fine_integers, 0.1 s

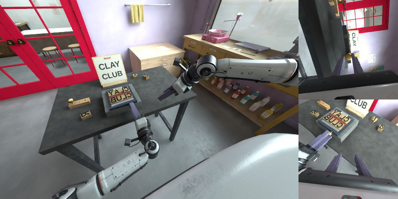R 491 -284 121, 49 29 -82, 50 -87 0, 54. L 537 -108 59, 100 0 0, 0 2 100, 27. Base. Camera 145 -35 495, 65 -30 -70, -42 -91 0
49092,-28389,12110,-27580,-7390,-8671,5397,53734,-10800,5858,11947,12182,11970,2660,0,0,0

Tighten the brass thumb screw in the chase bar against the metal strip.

49026,-28382,12165,-27578,-7392,-8685,5397,53712,-10840,6143,15457,9288,15645,1535,-11,6,1
